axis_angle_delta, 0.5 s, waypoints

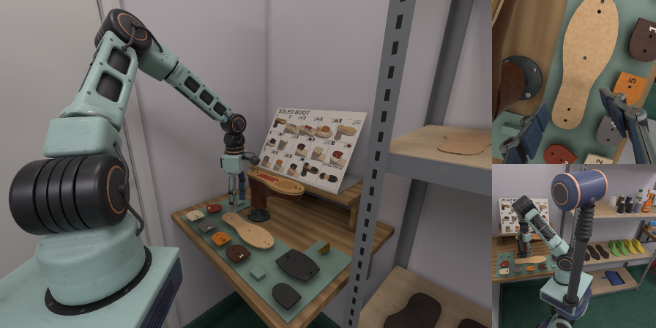R 478 -161 902, 1 -1 -100, -97 24 -1, 76. Base. Camera -234 -275 1284, 94 11 -32, 10 -99 -4

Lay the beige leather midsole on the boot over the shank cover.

position: -0.1 0.3 -6.3; rotation: 0.01 -0.01 -1.00 31.5
